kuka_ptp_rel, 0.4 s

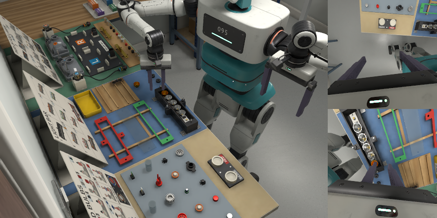R joints 74 54 -78 132 -98 95 30, 328 -192 921, 0 1 -100, 73 -68 0, 42. L joints 170 82 -126 131 -52 115 -126, 241 339 1142, 0 0 -100, 0 -100 0, 128. Torso joints 381. Base. Camera 1039 650 1908, -46 -52 -72, -73 68 -2

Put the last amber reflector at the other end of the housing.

R: PTP_REL {A1 -4.58, A2 20.76, A3 2.48, A4 -0.96, A5 0.26, A6 -5.99, A7 -1.45}
